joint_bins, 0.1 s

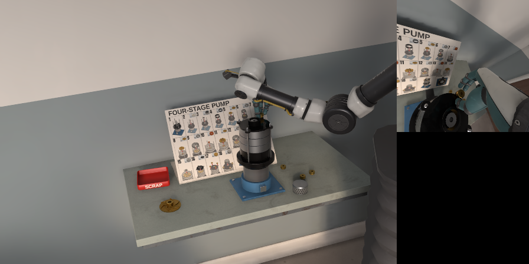R joints 37 13 73 -28 -110 84, 501 -437 283, 1 0 -100, -20 -98 0, 26, tips 15 26 124, 24 68 126, 6 68 125, -10 40 66, -22 39 59. Torso joints 446. Base. Camera 259 943 880, 30 -85 -43, -95 -29 -9

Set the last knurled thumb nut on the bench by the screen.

129 128 126 128 128 131 58 128 131 129 128 122 128 128 125 129 128 128 128 128 128 128 128 128 128 128
